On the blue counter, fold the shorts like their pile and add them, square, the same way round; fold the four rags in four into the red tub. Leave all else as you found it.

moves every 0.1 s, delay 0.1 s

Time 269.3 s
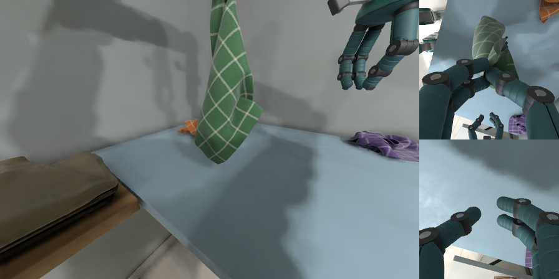C522 R570499320500600500519500598018t500482645i512517647m488517647e617459265 L505462334499600499523501597000t500505644i512492647m488495645e442422299 E510522

hold
hold
hold
hold
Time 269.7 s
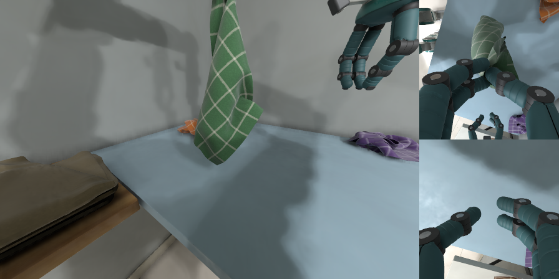C522 R570499320500600500519500598018t500482645i512517647m488517647e617459265 L505462334499600499523501597000t500505644i512492647m488495645e442422299 E510522

hold
hold
hold
hold
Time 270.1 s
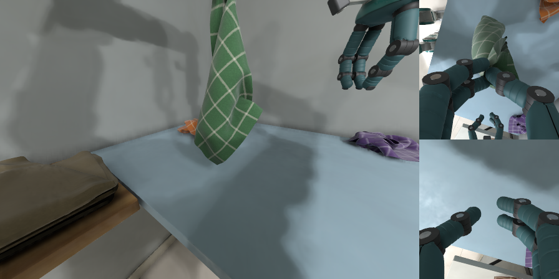C522 R570499320500600500519500598018t500482645i512517647m488517647e617459265 L505462334499600499523501597000t500505644i512492647m488495645e442422299 E510522

hold
hold
hold
hold
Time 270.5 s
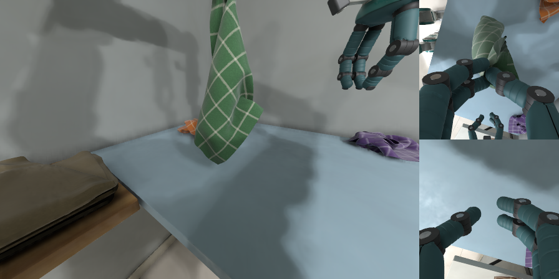C522 R570499320500600500519500598018t500482645i512517647m488517647e617459265 L505462334499600499523501597000t500505644i512492647m488495645e442422299 E510522

hold
hold
hold
hold
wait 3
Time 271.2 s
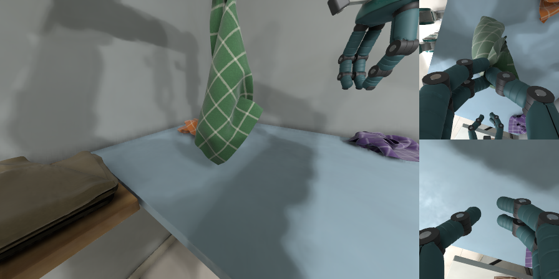C522 R570499320500600500519500598018t500482645i512517647m488517647e617459265 L505462334499600499523501597000t500505644i512492647m488495645e442422299 E510522

hold
hold
R499502501500500504500t500492500i500508500m500508500
R497504503501500508500t500483500i500517500m500517500
R496505505502500512500t500480500i500520500m500520500
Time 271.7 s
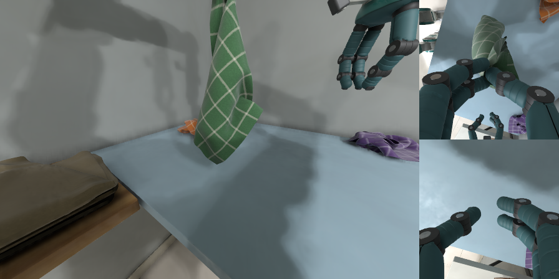C522 R569499320498600500519500598021t500480646i512518647m488518647e617460264 L505462334500600499523501597000t500505644i512492647m488495645e442422299 E510522

R494507506503500515500t500486500
R494508506503500517500
R494507506503500517500
R494507506503500517500
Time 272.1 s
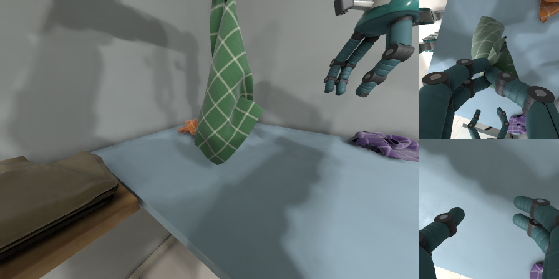C522 R567502323477597504519500598058t500462646i512537647m488537647e621465260 L505462334500600499523501597000t500505644i512492647m488495645e442422299 E510522

R493508506503500517500
R493509507503500517500
R493508507503500517500
R493508506503500517500
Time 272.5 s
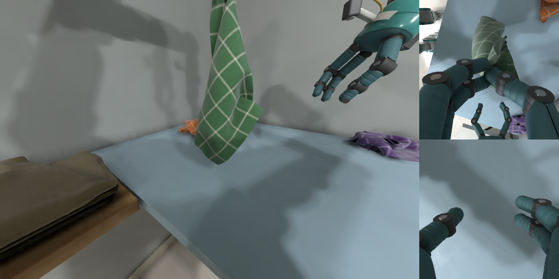C522 R563505326453588509519501598059t500461646i512538647m488538647e624472256 L505462334500600499523501597000t500505644i512492647m488495645e442422299 E510522

R493508506504500517500
R493509506504500517500
R493509506503500517500
R493509507503500516500
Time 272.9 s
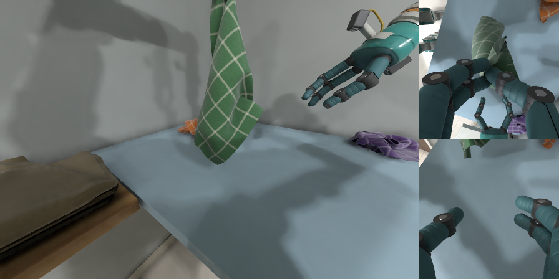C522 R560508329432572513519500598060t500461646i512538647m488538647e625481252 L505462334500600499523501597000t500505644i512492647m488495645e442422299 E510522

R493508507503500516500e497520497
R494506505502500513500
R496505503502500509500
R498503502501500505500
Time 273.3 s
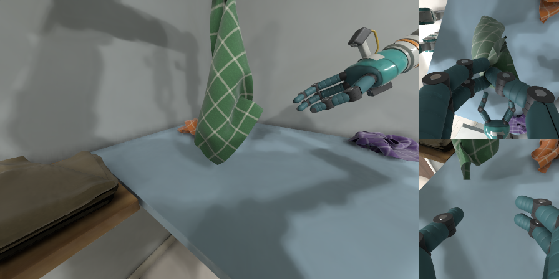C522 R557511331417554515518501598060t500461646i512538647m488538647e624489251 L505462334500600499523501597000t500505644i512492647m488495645e442422299 E510522

hold
hold
hold
R499502498501500504500
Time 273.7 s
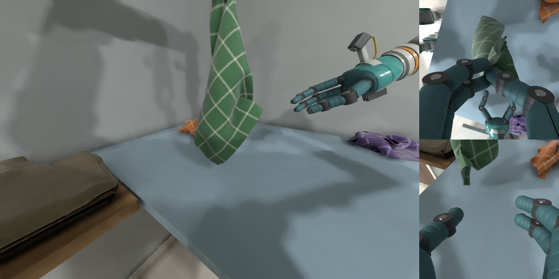C522 R556511332415550516518501598060t500461646i512538647m488538647e623492251 L505462334499600499523501597000t500505644i512492647m488495645e442422299 E510522

R498503497502500508500
R498505496502500512500
R497506496503500515500
R496508495503500517500
